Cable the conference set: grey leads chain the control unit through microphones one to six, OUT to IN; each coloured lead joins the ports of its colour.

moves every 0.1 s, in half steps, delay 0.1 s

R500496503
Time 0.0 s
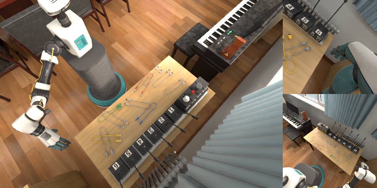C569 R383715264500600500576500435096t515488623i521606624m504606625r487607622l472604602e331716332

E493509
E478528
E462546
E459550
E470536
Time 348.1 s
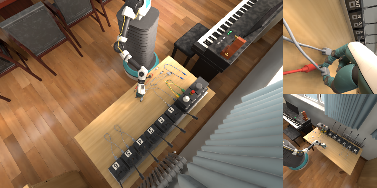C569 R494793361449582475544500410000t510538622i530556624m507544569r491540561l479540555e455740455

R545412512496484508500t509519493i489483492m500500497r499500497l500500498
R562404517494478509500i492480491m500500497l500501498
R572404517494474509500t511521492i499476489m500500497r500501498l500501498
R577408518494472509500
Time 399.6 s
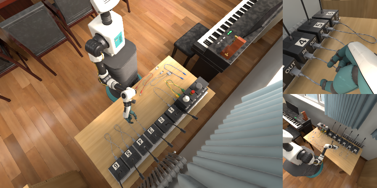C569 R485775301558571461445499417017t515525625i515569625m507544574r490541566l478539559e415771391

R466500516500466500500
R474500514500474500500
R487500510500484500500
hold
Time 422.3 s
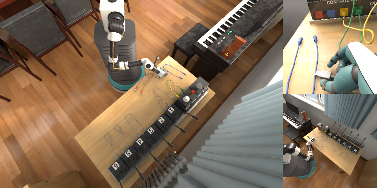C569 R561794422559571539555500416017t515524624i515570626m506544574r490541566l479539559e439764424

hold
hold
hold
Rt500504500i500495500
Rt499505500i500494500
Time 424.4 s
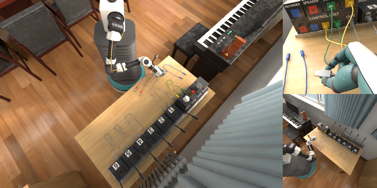C569 R553778410567571523532500405005t515531625i516558626m506544565r490540558l479540552e434749405

R459452451500536500500t503527490i505474488m500501498r500501499l500501499
R464458457498532500500t503529489i505471487r500501499
R477470470498522502500e553348399
R489486487500512502500r500501499e545396438
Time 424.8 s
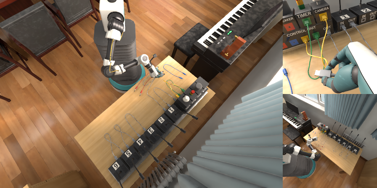C569 R545770401571570508511500401005t514532625i517558626m506545563r490542557l478541551e438727386

Rr499501499e526452474
R500498502500502500500t505524491i503476489r499501499
Rt504516495i501483494l500501499
Rt504515496i501485495
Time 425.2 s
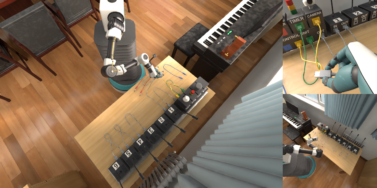C569 R544769399571571506508500400005t513531625i516558626m506545562r490543556l478542551e441720383

hold
hold
Ri503484494
B503501494
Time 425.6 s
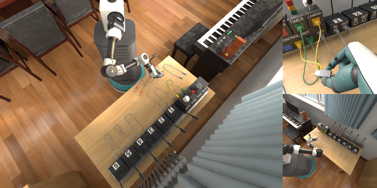C569 R544769399570571506508500400006t515531625i516559627m506545562r490543556l478542550e441720383

B510503480
B518505462
B526507447
R509500507 B531509437
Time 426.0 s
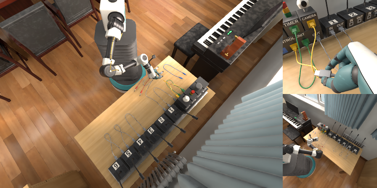C569 R541768394571571501501500400006t515531625i516558626m506545562r490543556l478542550e436720386

B534510432
B533509433
B529508439
B522506453
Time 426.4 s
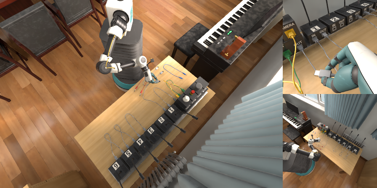C569 R533768383569571487482500402006t515531625i516558626m506545562r490543556l478542550e428721394

B515504468
hold
hold
hold
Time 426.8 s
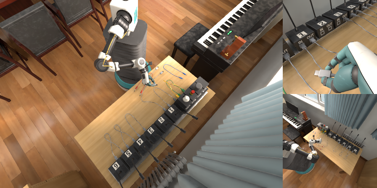C569 R528769378568571482474500403006t515531625i516558626m506545562r490543556l478542550e425721396

hold
hold
hold
hold
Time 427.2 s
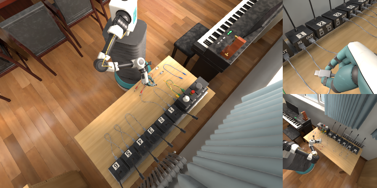C569 R528768378568571482474500403006t515531625i516558626m506545562r490543556l478542550e425721396

hold
hold
R501502488500506500500e494536520
R501508469500512500500e495564537
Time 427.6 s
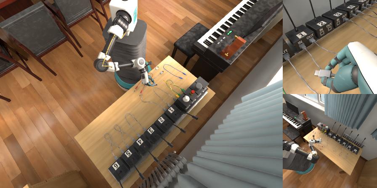C569 R528769377568571482474500403006t515531625i516558626m506545562r490543556l478542550e425722397

R502518437500524500500e507592549
R502524413500532500500e530592546
R502530394500540500500e551590538
R502530385500542500500t502519494i503483494
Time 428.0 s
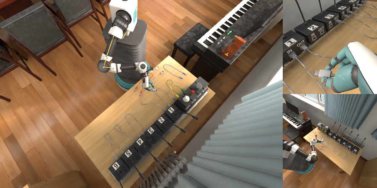C569 R528773362564571470456501410006t515531625i516558626m506545562r490543556l478542550e429739406

R501532381500544500500t502521493i503480492l500499501
R501532381498544501500t502524492i503478491
R502532380498542501500t503526490i503475489
R510532381498540501500t503528489i505473488l501500500
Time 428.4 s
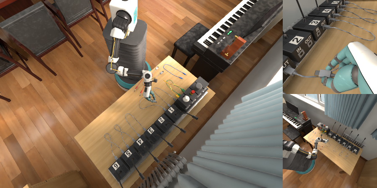C569 R528780338553571454433501425005t515531625i516558626m506545562r490543556l477541551e446751410

R523530397500532500500t503529489i505472487
R535528418500524500500
R536518444
R528506465
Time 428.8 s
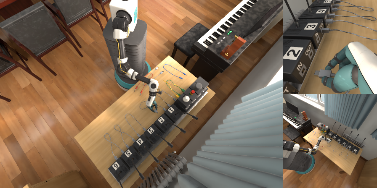C569 R534786321544572447422501437005t514532625i517558626m506545562r490543556l478542551e468755412

R513496485
R503494497t504525491i504475489
Rt503518494i502482493
Rt502515496i502485495
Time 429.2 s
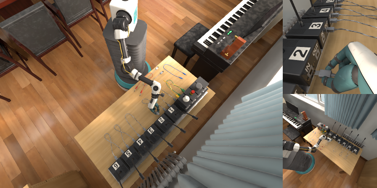C569 R535787319544572446422501437005t515531625i516558626m506545562r490543556l478542551e472754412

hold
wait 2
R496494502
hold
hold
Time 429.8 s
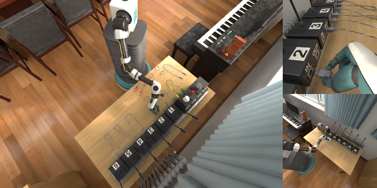C569 R535786319544571446422501437006t515531625i516559627m506545562r490543556l478542551e471754412

hold
R500494500501498502500
R503494497
R506494495501496502500
R508496494501496502500
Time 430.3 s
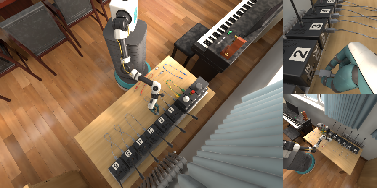C569 R535786318544572446423500437006t515531625i516559627m506545562r490543556l478542551e472754411

R508496494
R506496495
R506496495
R505496496
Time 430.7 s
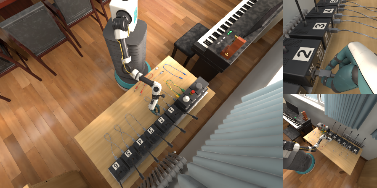C569 R537786317544573448424500435006t515531625i516559627m506545562r490543556l478542551e475753411

hold
Rt502518494i503482493
Rt503521493i504479492
R502496499t503523492i504477491
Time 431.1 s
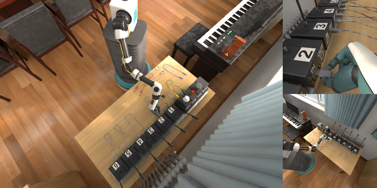C569 R537786316544573448424500435006t514531625i516558626m506545562r490543556l478542551e475753411

Rt503525491i504475489
Rt503527490i502472487
Rt504529489i503470486
R503496501500504500500t505529488i505470485
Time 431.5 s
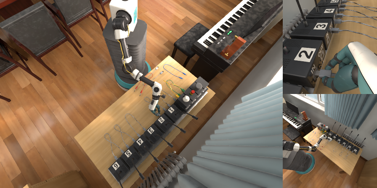C569 R538786316544573448424500436005t513532625i517558627m506545562r490543556l478542551e475753411

R505496502501512497500
R507496501503516497500
R509496500505514496500t506530488
R509498496505512496500
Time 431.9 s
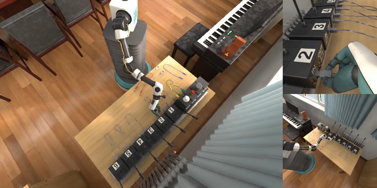C569 R538786316542573445419502441005t512532625i516558626m506545562r490543556l478542551e480752412

R510496493504512494500
R513496490504514494500
R514496492504514494500
R516496491503514492500t510529488i506470486
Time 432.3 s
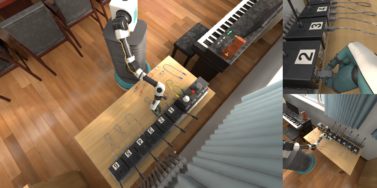C569 R539786315539573444415506448004t510533624i516558626m506545562r490543556l478542551e486750411

R516498491503514492500
R516498491503512492500
R516496491502510495500t508528489
hold
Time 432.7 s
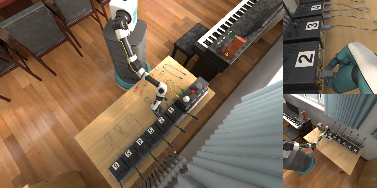C569 R540786315537573443411511456003t508534623i515560627m506545562r490543556l478542551e491748411

hold
R508498494499500498500
hold
hold
R505496498t506516495i503480493
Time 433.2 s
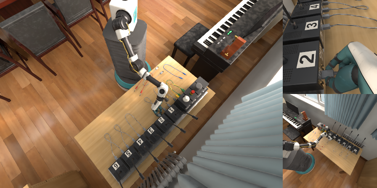C569 R541786314537573443410512458003t508535623i515560627m506545562r490543556l478542551e492747411

R503496501500500500500t501503499i500496499
R499496503t500498500i500501500
R498494505t500496500i500503499
R493486510t502492501i499508499m500500502r500499501l500499501
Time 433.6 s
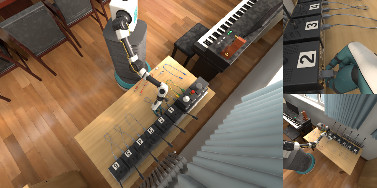C569 R541785314537573443410512458007t507532623i515562627m506545562r490543556l478542551e491748411

R487472515t505488501i499512498r500499502
R473452528t506493501i500508499m500499507r500498506l501498505
R461436540t505498500i501502499m500497506r500499504l501499504
R453430552t503501500i500498500m500499508
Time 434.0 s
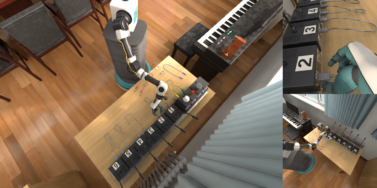C569 R537778318537573443410512458020t513523624i515572625m506543569r490541561l478540555e482750410

R450430554r500500502l500500502
R456442549m500500502
R466456537i500499500m500500501r500500502
R481474522r500500502l501500502
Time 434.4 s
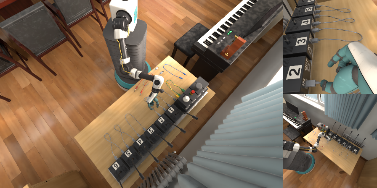C569 R528768327537573443410512458018t514524624i515571625m506543573r490541563l478539557e468750407

Rm500501501r500500502
Rr500500502
Rr500500502l500500501
hold
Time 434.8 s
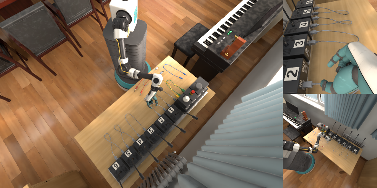C569 R527767328537573443410512458019t514524624i515570625m507544574r490541566l478539559e466750406

Rt501499501i500501501
Rt500492502i499510502
Rt500479501i499522501
Rt500471499i500529498
Rt500474497i501523496
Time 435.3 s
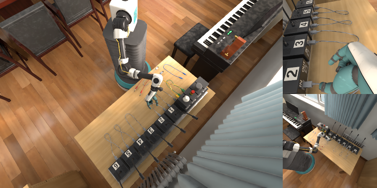C569 R527767328537573443410512458042t514509626i514588627m507544574r490541566l478539559e467750406

hold
Rt501494498
hold
hold
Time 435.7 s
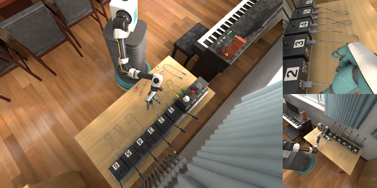C569 R527767328537573443410512458069t515489623i515601625m507544574r490541566l478539559e467750406

Rt500499500
R500498509501498502500t500515501i500489500
R504502518502494504500t500517499
R509510535502488505500t500514497i500490498
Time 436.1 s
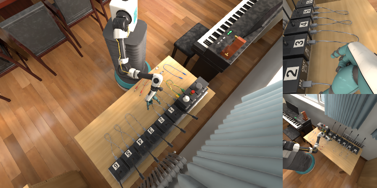C569 R528767329537574444411511457052t515501624i515592626m506544574r490541566l478539559e466750406

R517520556506478508500t500509492i500490486
R521526574510472513500t501511485i501488483
R523528584511468515500t500510486i501491486
R526522585509466516500t500511491i501491494
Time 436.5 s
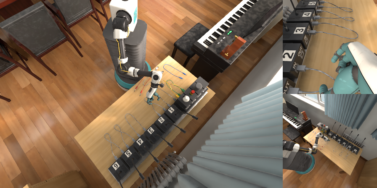C569 R531772342539580454418508443030t516515609i516577609m506544574r490541566l478539559e464755412

R526518587509466516500t500510497i501490499
R525512579507470516500t501505499i501495500
R520506563506476513500i501496500
R515502542504484509500i500498500
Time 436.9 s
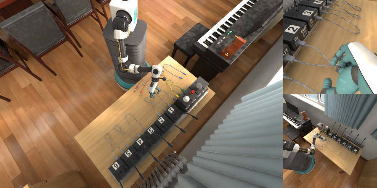C569 R536776357539586466430503429018t517523606i517569608m506544574r490541566l478539559e465761421

R507498521i500498500
Rt500503500
Rt500501500i500498500
Rt500506499i501494498m500500498r500500498l501500499
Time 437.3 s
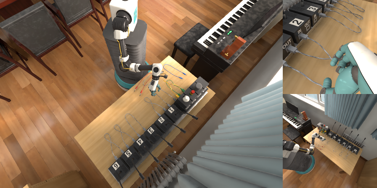C569 R537776359538587468433503426016t517525606i517567608m507544574r490541566l478539559e466762422

Rt500502499i500498499m499500500r500499500l501500500 B500501501
Rt501501500i500502500m500500501 B504507505
Rt500499501r500500501 B512519514
Rt500500501 B520533524
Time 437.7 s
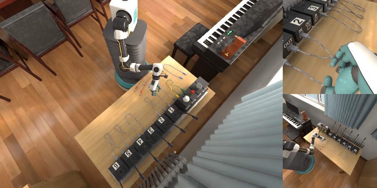C569 R540776362539587469434503425013t517527606i518566607m506544574r490540566l479539559e470762425

B527544532
B530550536
B530551537
B527546534
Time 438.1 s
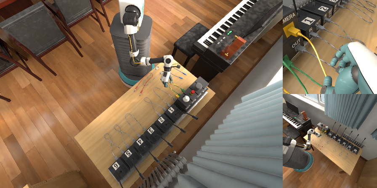C569 R573776387542587473441503419013t517527606i518567607m507544574r490540566l479539559e495762442

B522537528
B514524518
B506511508
hold
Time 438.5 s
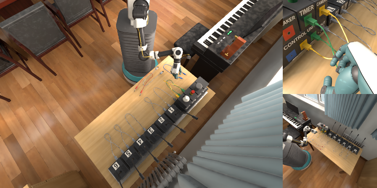C569 R589776402543587475446502416013t517527606i518567607m507544574r490540566l479539559e507762451

hold
hold
R504496507500498500500
hold
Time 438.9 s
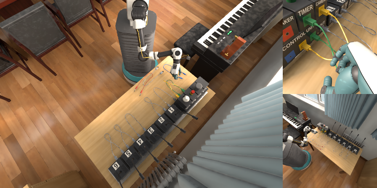C569 R588776401543587475446503416013t517527606i518567607m507544574r490540566l479539559e507762451

hold
hold
hold
R502508514501496502500
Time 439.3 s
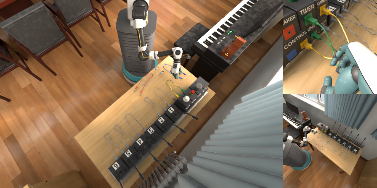C569 R588776401543587476447503415013t517527606i518567607m507544574r490540566l479539559e507762451

R504520530502490506500
R507540550501482510500
R509552558499478511500
R508552546500482508500
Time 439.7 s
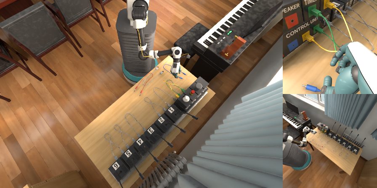C569 R589783409541589480455501411013t517527606i518567607m507544574r490540566l479539559e507766459

R505538526
R503518510501496502500
hold
R499498502
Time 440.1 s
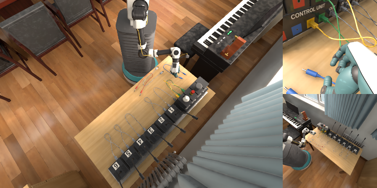C569 R590789412540590482459500409013t517527606i518567607m507544574r490540566l479539559e506768463

hold
hold
R510504497
R521514492500502500500
R536528486500504500500
